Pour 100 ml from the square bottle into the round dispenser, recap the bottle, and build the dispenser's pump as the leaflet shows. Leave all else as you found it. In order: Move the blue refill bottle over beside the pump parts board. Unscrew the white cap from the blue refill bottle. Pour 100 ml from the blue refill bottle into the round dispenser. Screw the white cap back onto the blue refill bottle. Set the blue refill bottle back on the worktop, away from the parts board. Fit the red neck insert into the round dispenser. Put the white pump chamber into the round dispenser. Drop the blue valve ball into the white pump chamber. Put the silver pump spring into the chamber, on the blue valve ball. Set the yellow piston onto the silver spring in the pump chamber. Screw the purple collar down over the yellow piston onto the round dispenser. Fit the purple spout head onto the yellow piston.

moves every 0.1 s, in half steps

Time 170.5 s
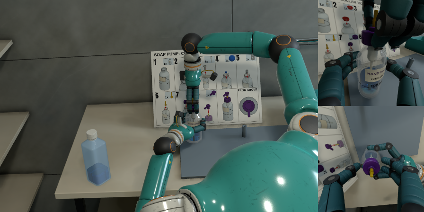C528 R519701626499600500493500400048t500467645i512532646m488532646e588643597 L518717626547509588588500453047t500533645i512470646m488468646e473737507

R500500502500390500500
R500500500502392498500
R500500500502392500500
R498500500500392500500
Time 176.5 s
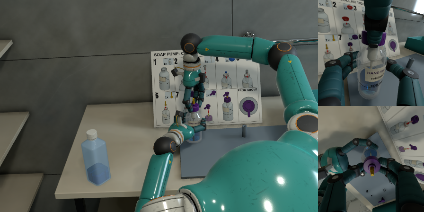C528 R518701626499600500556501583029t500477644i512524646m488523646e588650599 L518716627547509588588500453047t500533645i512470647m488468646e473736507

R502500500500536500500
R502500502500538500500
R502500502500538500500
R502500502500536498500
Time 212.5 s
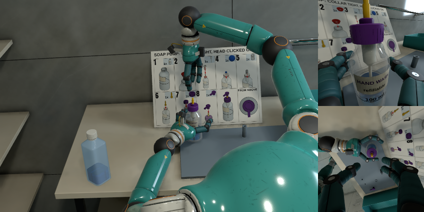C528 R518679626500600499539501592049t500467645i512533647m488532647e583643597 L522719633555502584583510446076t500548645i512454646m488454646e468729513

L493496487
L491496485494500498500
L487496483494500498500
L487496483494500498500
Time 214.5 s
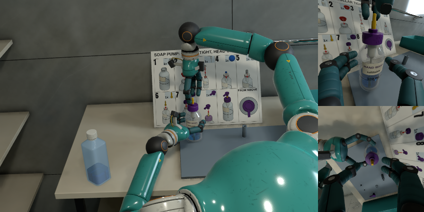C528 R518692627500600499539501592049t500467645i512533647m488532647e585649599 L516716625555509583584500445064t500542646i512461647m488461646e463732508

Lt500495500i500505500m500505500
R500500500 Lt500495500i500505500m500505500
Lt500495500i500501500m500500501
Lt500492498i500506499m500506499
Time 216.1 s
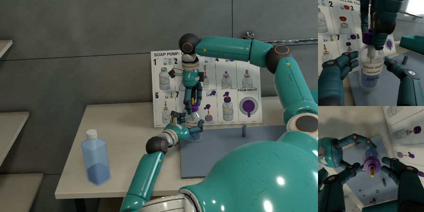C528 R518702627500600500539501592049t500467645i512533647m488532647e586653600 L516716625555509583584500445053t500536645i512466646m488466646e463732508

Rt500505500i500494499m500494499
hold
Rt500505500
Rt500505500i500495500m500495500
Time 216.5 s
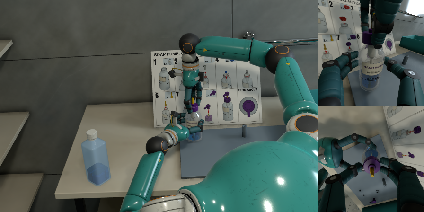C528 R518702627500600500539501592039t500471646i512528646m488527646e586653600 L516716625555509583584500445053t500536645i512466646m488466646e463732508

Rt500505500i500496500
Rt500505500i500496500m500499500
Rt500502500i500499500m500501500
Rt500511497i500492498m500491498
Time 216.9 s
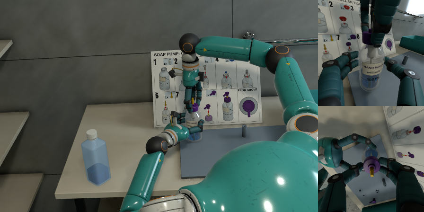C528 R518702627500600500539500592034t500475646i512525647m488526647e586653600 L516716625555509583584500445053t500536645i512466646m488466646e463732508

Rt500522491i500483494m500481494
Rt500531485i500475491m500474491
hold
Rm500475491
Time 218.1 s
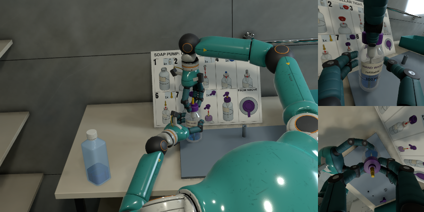C528 R517702627500600500559500581029t500477645i512523646m488524646e586652600 L517716625556509583583500444053t500535645i512465647m488465647e462731508

L498500500500498500500
hold
hold
hold
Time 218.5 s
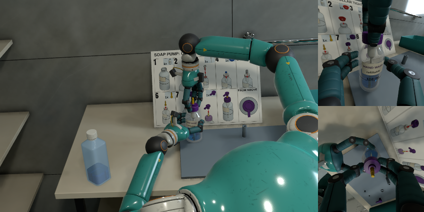C528 R517702627500600500550500587029t500477645i512523646m488524646e586652600 L516716624555509583583500444053t500535645i512465647m488465647e462732508

R500500500500524500500
R500500500500542500500
R500500500500534500500
R502500500500516500500i500478492m500473490
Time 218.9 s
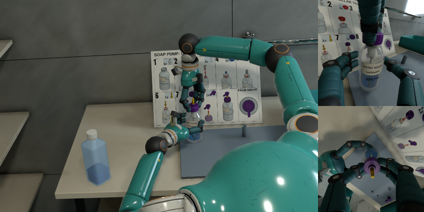C528 R517702627500600500566500575029t500477645i512522646m488524646e586652600 L517716624556509582583500444052t500535645i512466647m488465647e462731508

hold
hold
L498500502
hold
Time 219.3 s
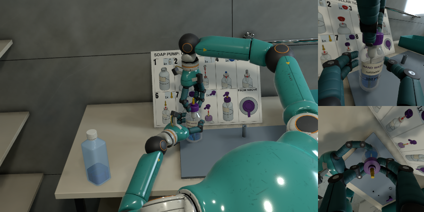C528 R517702627500600500566500575029t500477645i512522646m488524646e586652600 L517716624556509582582500443052t500535645i512466647m488465647e462731508

Rt500523491i500484495m500479493 Lt500482496i500516496m500516496
Rt500508498i500494499m500493499 Lt500494499i500505499m500505499
Rt500499500i500501500m500501500 Lt500501500i500499500m500499500
R500500500500504500500t500498500i500502500m500502500 Lt500501500i500497500m500497500
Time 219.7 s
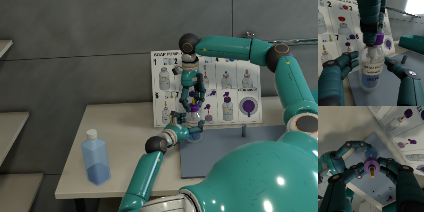C528 R518702627500600500567500574031t500476645i512523646m488526647e586652600 L516716624556509582583500444055t500537645i512465647m488465647e462731508

Rt500497500i500503500m500503500 Lt500502500i500496500m500496500
Rt500497500i500504500m500503500 Lt500503500i500495500m500495500
Rt500493500i500507500m500506500 Lt500512500i500488500m500489500
Ri500507500m500504500 Lt500513500i500488500m500488500
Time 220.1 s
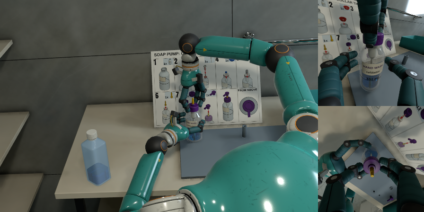C528 R518702627500600500568500573040t500471645i512528646m488529647e586652600 L516716625555509583583500445066t500542645i512459647m488459647e462732508

Ri500505500 Lt500509501
Ri500502500 Lt500503500
hold
hold
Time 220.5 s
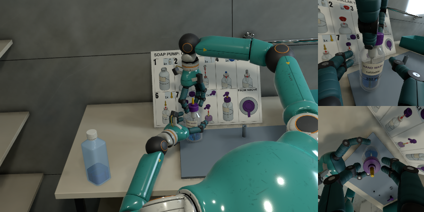C528 R518702627500600500568500573048t500467645i512532646m488532647e586652600 L516716625555509583583500445083t500551645i512451647m488450647e463732508

hold
hold
R500496500
R500480500
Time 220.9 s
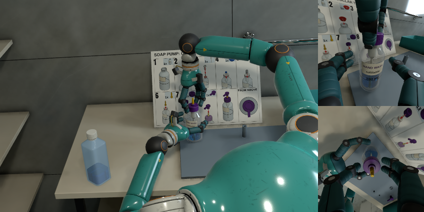C528 R518701627500600500568500573048t500467645i512532646m488532647e586652600 L516716625555509583583500445083t500551645i512450647m488450647e463732508

R500460500
R500450500
R502448498500502500500 L498500498
R519456492502514500500 L489500485
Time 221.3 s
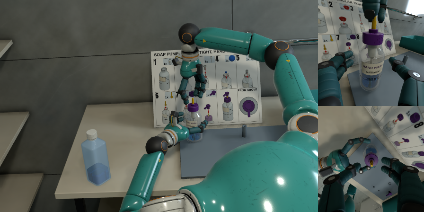C528 R518693627500600500568500573048t500467645i512532646m488532647e585648599 L516716625555509583583500445083t500551645i512450647m488450647e462732507

R542470481506526499500 L480500470
R571492470508532499500 L473500460
R590512461508536501500 L472498455
R598526460506536502500 L468488449
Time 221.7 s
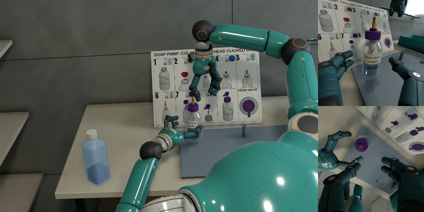C528 R532689621501600506583496555048t500467645i512532646m488532647e601646597 L511716616555509583583500445083t500551645i512450647m488450647e457735500

R596532460506534502500 L465476445
R596534460504532500500 L461468437
R594534460504530500500 L460464428
R594534460506528502500 L466464429
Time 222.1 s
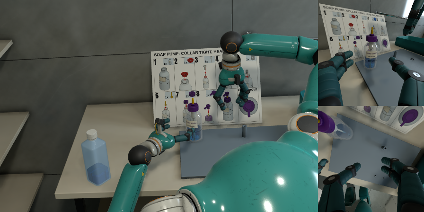C528 R553696612501599510594496533048t500467645i512532646m488532647e624650590 L503710602555509583584500445083t500551645i512450647m488450647e449737490

R596536460506528502500 L473466436
R596536460504526502500 L480474450e481504466
R594536460504524502500 L485482467
R594536460504524502500 L491490483
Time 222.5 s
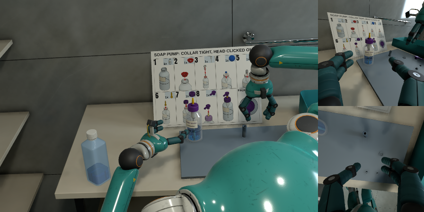C528 R574704603501599514599497513048t500467645i512532646m488532647e645654575 L498704591555509583583500445083t500551645i512450647m488450647e444738483

R594534460504522502500e576528410
R589532463504518502500 L500500500
R581528467502516502500
R562522473500512500500
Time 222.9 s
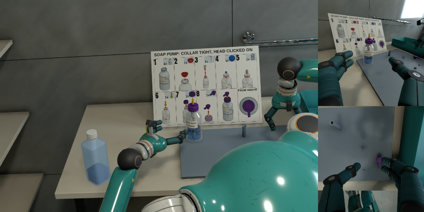C528 R593711595501599517600499498048t500467645i512532646m488532647e660660554 L497704590555509583583500445083t500551645i512450647m488450647e444738482

R542514481500506500500
R523508492
R508502497500502498500
R500500500
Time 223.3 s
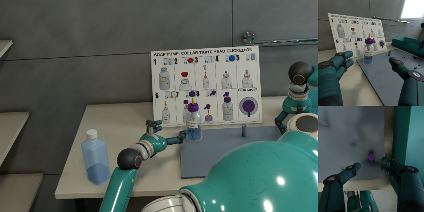C528 R599713592502598517600499495048t500467645i512532646m488532647e663661546 L497704590555509583583500445083t500551645i512450647m488450647e444738482

hold
hold
hold
R500518504494500501500t500505500i500495500m500494500
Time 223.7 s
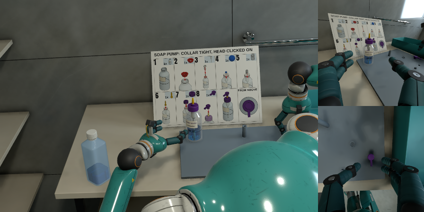C528 R599713592502598517600499495048t500467645i512532646m488532647e663661547 L497704590555509583583500445083t500551645i512450647m488450647e444738482

R499536508486498503500
R499546510480498502500e490498525
R499546508478498502500t500501500i500499500m500499500
R498542506484498503500t500508498i500494499m500494498
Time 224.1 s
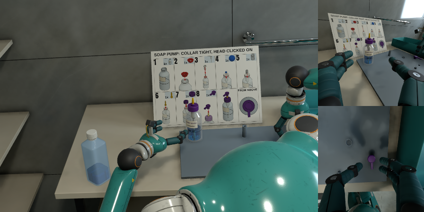C528 R599723594501600504600500496038t500472645i512528646m488526647e661660551 L497704590555509583583500445083t500551645i512450647m488450647e444738482

R498536502492500501500t500502500i500497500m500499500
R500532500t500506499i500495499m500494499
R500528500500500500500t500498501i500500501m500501501
R500516500
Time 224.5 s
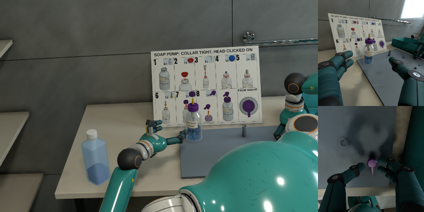C528 R599730594500600500600500496029t500476645i512523646m488522646e660659554 L497704590555509583583500445083t500551645i512450647m488450647e444738482

hold
Ri500501500
R500500500m500501500
R500502500
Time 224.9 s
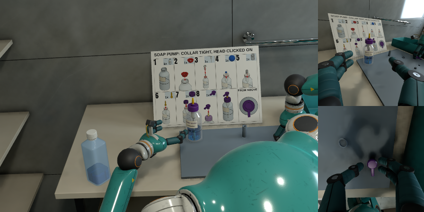C528 R599731594500600500600500496033t500474645i512525647m488524647e660659554 L497704590555509583583500445083t500551645i512450647m488450647e444738482

R500506500
R500508500
R500506502
hold
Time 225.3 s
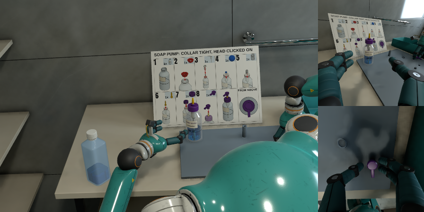C528 R599732594500600500600500496034t500474645i512525647m488525647e660658554 L497704590555509583583500445083t500551645i512450647m488450647e444738482

hold
hold
Rt500505500i500495500m500494500
hold
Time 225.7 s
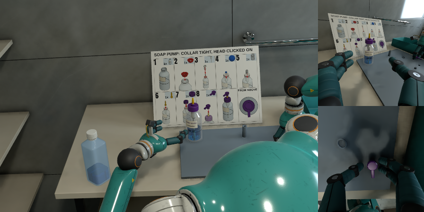C528 R599732594500600500600500496032t500475645i512524647m488524647e660658554 L497704590555509583583500445083t500551645i512450647m488450647e444738482

Ri500495500
Rt500505500i500495500m500494500
Ri500495500m500494500
Rt500505500i500495500m500494500
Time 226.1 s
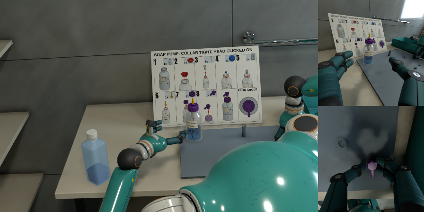C528 R599732594500600500600500496019t500481645i512518647m488517647e660658554 L497704590555509583583500445083t500551645i512450647m488450647e444738482

Rt500505500i500498500m500494500
R500500500t500506498i500495498m500494498
Rt500519492i500484494m500484493
Rt500529483i500475488m500475487
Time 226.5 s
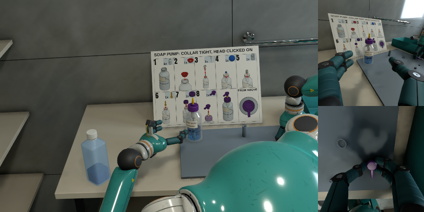C528 R599732594500600500600500496015t500484645i512517647m488514647e660658554 L497704590555509583583500445083t500551645i512450647m488450647e444738482

Rt500524487i500480491m500481490
Rt500524487i500479491m500480491
Rt500523488
hold
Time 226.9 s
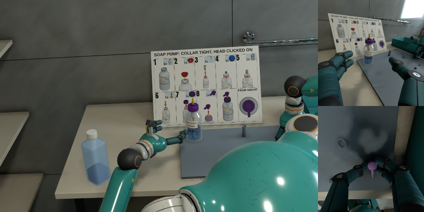C528 R599732594500600500600500496013t500485644i512516646m488513646e660658554 L497704590555509583583500445083t500551645i512450647m488450647e444738482

hold
R500478500t500525487i500477490m500479490
R500456500t500526486m500478490e505508492
R498444502500502500500i500476489e502510498
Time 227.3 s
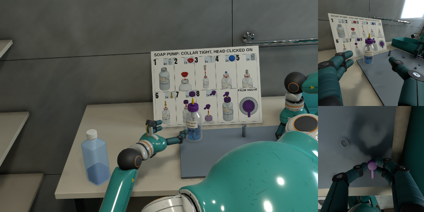C528 R599727594500600500600500496012t500485644i512516646m488513646e660659553 L497704590555509583583500445083t500551645i512450647m488450647e444738482

R490442505500504500500t500527485m500477489
R463442515500510500500i500475489
R438444525500514498500t500528484i500474488
R421450533500516498500m500476489
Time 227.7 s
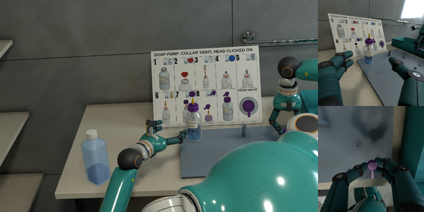C528 R591714597500600500599500489012t500485644i512516646m488513646e656658561 L497704590555509583583500445083t500551645i512450647m488450647e444738482

R413454535498516500500t500529483m500476488
R411458535500514502500t500530483i500473487m500475488
R411460537500514500500
R409462536500514500500t500531482i500472486m500474487
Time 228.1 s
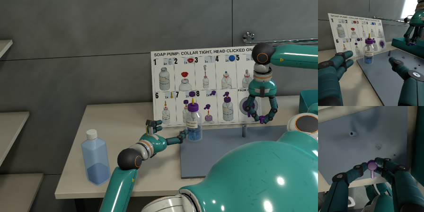C528 R572705605500600500598500478012t500485644i512516646m488513646e641653579 L497704590555509583583500445083t500551645i512450647m488450647e444738482

R409464536500514500500t500531481i500471486
R409464536502514500500t500532481e413478551
R409464536502512500500e410474543
R409462536502510502500
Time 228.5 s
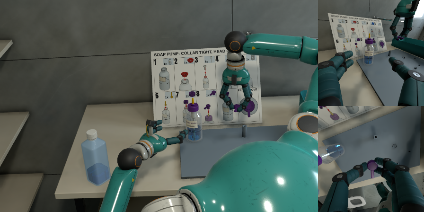C528 R551696614501600500595499468012t500485644i512516646m488513646e621649591 L497704590555509583583500445083t500551645i512450647m488450647e444738482

R411464537500510500500
R410464539500512500500
R409464536502510500500
R413464535502508500500
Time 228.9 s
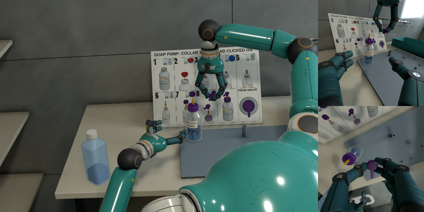C528 R534689621501600499592499461012t500485644i512516646m488513646e599646597 L497704590555509583583500445083t500551645i512450647m488450647e444738482

R423466532502506500500
R442474523502506502500e432486496
R461482515e452486494
R481490508
